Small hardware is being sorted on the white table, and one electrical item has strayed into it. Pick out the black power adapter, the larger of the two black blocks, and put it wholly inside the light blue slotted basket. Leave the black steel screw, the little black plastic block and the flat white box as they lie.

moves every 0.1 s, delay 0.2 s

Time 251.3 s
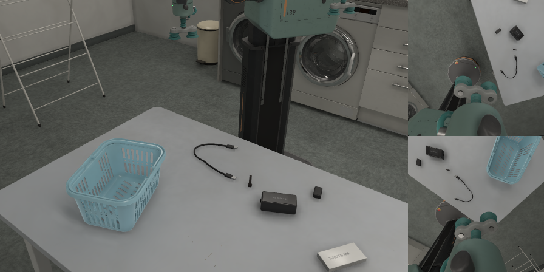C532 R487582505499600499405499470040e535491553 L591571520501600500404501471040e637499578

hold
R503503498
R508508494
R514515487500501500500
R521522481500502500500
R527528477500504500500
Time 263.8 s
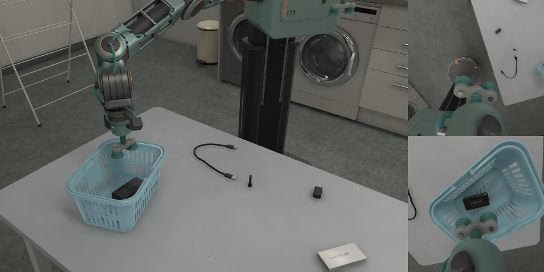C532 R450640460500600500438500421040e488558518 L591571520501600500404501471040e637499579

R500499500
hold
hold
hold
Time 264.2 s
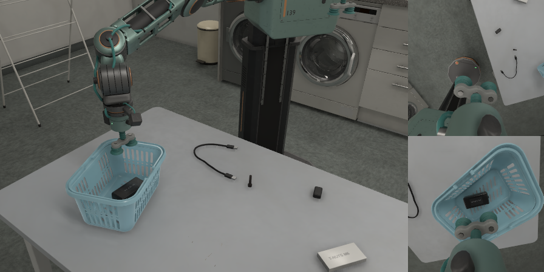C532 R450639460500600500438500421040e488557518 L591571520501600500404501471040e637499579

hold
hold
hold
hold
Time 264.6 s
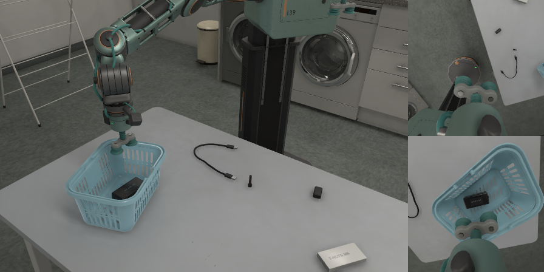C532 R450639460500600500438500421040e488557518 L591571520501600500404501471040e637499579

hold
hold
hold
hold
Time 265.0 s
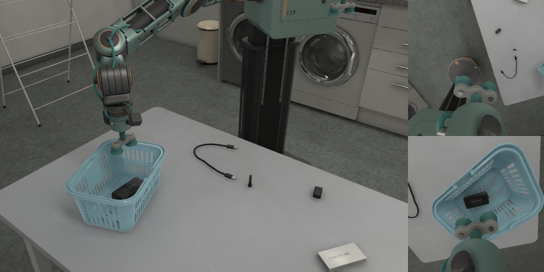C532 R450639460500600500438500421040e488557518 L591571520501600500404501471040e637499579

done
